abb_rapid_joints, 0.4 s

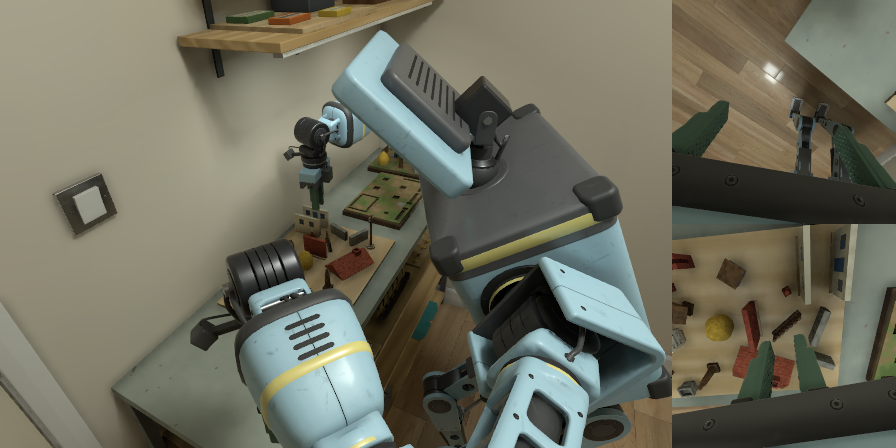R joints 137 67 -102 113 -82 92 -120, 455 -347 156, -1 0 -100, -25 -97 0, 22. L joints 145 64 -93 120 110 -102 58, 408 301 244, -1 0 -100, 0 -100 0, 110. Torso joints 377. Base. Camera 290 624 741, 10 -82 -56, -100 -9 -4
T_ROB_R: MoveAbsJ [137.0,66.9,-101.6,113.4,-81.6,92.0,-119.6], vmax, fine, tool0;
T_ROB_R: g_MoveTo 22.2;
T_ROB_L: MoveAbsJ [145.1,64.1,-93.5,120.1,110.2,-101.7,57.8], vmax, fine, tool0;
T_ROB_L: g_MoveTo 110.0;
Set_torso [377.3];
Set_base [0.0,0.0,0.0];

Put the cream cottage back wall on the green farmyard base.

T_ROB_R: MoveAbsJ [131.1,66.3,-103.5,100.8,-86.0,87.0,-124.7], vmax, fine, tool0;
T_ROB_L: MoveAbsJ [145.1,64.2,-93.5,120.1,110.2,-101.7,57.8], vmax, fine, tool0;
Set_base [-0.1,0.1,0.0];
